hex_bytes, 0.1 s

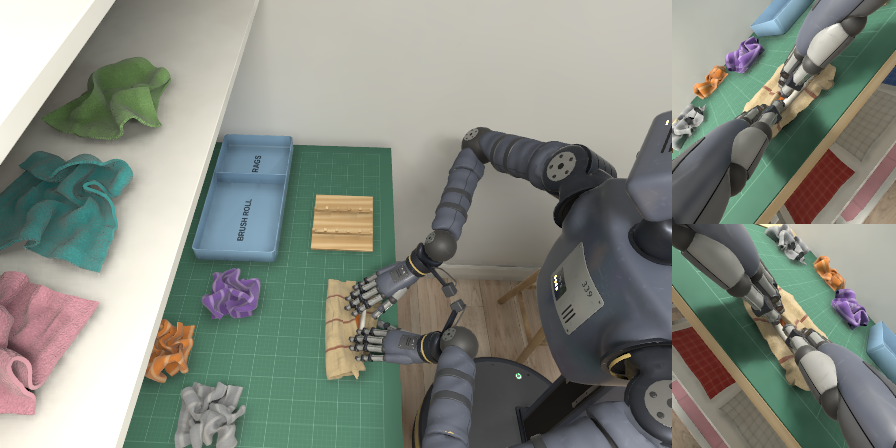R 133 1066 599, -7 100 -2, -95 -7 -30, 29, tips 55 104 75, 27 143 97, 4 153 102, -18 145 97, -39 120 88. L 140 1063 463, -7 100 3, 92 7 -38, 29, tips 55 -104 74, 27 -144 97, 4 -153 102, -18 -145 97, -40 -123 85. Base. Camera 1840, 0 78 63, 100 0 0

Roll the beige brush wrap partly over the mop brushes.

7F1829809800800800B178008008008008008008008008008008008008008008007EA7E3804800800800B37800800800800800800800800800800800800800800800800800800
